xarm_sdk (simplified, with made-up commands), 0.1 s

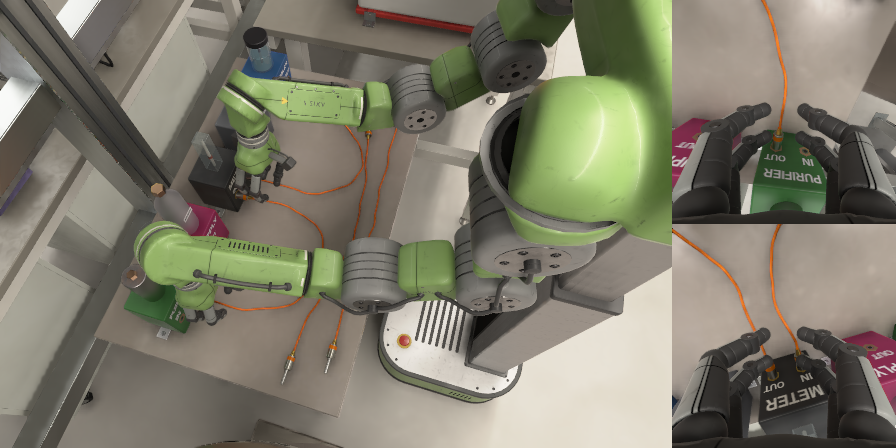R 529 31 86, 2 14 -99, 21 97 14, 29, tips 18 -22 147, 18 22 147, -18 22 147, -18 -22 147. L 529 295 86, 1 0 -100, -16 99 0, 29, tips 19 22 147, 18 -22 147, -18 -22 147, -18 22 147. Base. Camera 181 453 962, 18 -39 -90, -95 -30 -6
right.set_servo_cartesian([529.0, 30.6, 86.0, 172.0, -0.4, 167.5])
right.set_gripper_position(195)
right.move_thumb(18.4, -22.4, 146.8)
right.move_index(18.4, 22.5, 146.8)
right.move_middle(-18.4, 22.3, 146.7)
right.move_ring(-18.4, -22.1, 146.6)
left.set_servo_cartesian([529.1, 294.9, 86.2, -179.8, 0.5, -170.9])
left.set_gripper_position(193)
left.move_thumb(18.7, 22.2, 147.0)
left.move_index(18.4, -22.3, 146.8)
left.move_middle(-18.4, -22.1, 146.6)
left.move_ring(-18.4, 22.3, 146.6)
base.move(0.0, 0.0, 0.0)

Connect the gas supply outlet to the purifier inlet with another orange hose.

right.set_servo_cartesian([508.9, 2.5, 86.0, 172.8, -1.3, 158.0])
right.set_gripper_position(155)
right.move_thumb(18.4, -18.9, 145.9)
right.move_index(18.4, 18.0, 145.8)
right.move_middle(-18.4, 17.8, 145.6)
right.move_ring(-18.4, -17.6, 145.6)
left.set_servo_cartesian([509.0, 300.6, 86.0, -179.8, 0.5, -161.5])
left.set_gripper_position(155)
left.move_thumb(18.7, 18.7, 146.0)
left.move_index(18.4, -18.3, 145.8)
left.move_middle(-18.4, -18.1, 145.6)
left.move_ring(-18.4, 18.3, 145.6)
